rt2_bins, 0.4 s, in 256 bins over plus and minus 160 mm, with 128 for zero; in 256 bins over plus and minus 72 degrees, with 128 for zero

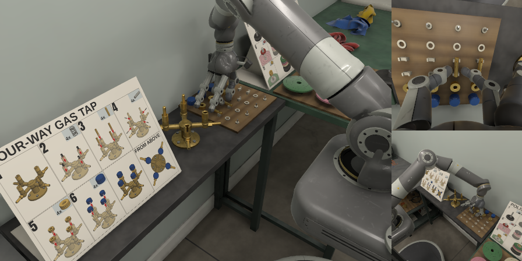R 594 -249 45, -13 9 -99, 1 100 9, 20, tips 0 -23 176, 30 125 157, 0 20 178, -30 124 157. Base. Camera 8 666 727, 49 -62 -61, -79 -62 0

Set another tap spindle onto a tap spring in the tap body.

0 128 129 122 128 128 128 222 128 128 128 128 128 128 128 128 128 128 128 128 128 128 128
